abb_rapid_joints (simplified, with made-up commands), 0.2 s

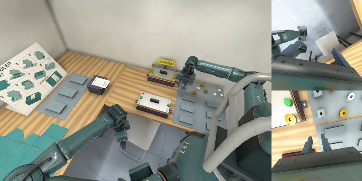R joints 93 51 -97 88 -89 85 -102, 515 -296 945, 2 -1 -100, -65 -76 -1, 30. L joints 118 62 -112 135 -79 83 -26, 320 221 998, 0 0 -100, 100 -10 0, 110. Torso joints 392. Base. Camera 67 263 1654, 58 -26 -77, -39 -92 2
T_ROB_R: MoveAbsJ [93.1,51.1,-97.0,88.2,-88.8,84.8,-102.3], v10, fine, tool0;
T_ROB_R: g_MoveTo 29.8;
T_ROB_L: MoveAbsJ [118.4,61.9,-112.2,134.6,-78.6,83.0,-26.1], v10, fine, tool0;
T_ROB_L: g_MoveTo 110.0;
Set_torso [391.5];
Set_base [0.0,0.0,0.0];

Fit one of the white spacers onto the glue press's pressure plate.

T_ROB_R: MoveAbsJ [92.0,56.7,-96.9,86.3,-89.3,84.3,-109.7], v300, fine, tool0;
Set_base [0.0,0.1,0.0];
